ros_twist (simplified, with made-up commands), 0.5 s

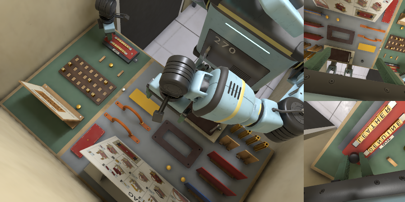R 216 -549 45, 1 1 -100, 59 81 1, 24. L 459 -61 399, 0 0 -100, 0 -100 0, 110. Base. Camera 726 27 1115, -33 -17 -93, -63 77 9

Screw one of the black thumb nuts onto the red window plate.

right_twist: {linear: {x: -0.003, y: -0.001, z: 0.000}, angular: {x: 0.03, y: 0.01, z: -2.02}}
right_gripper: {position: 0.000}
left_twist: {linear: {x: 0.000, y: 0.000, z: 0.000}, angular: {x: 0.00, y: 0.00, z: 0.00}}
left_gripper: {position: 0.110}
cmd_vel: {linear: {x: 0.000, y: 0.000}, angular: {z: 0.000}}
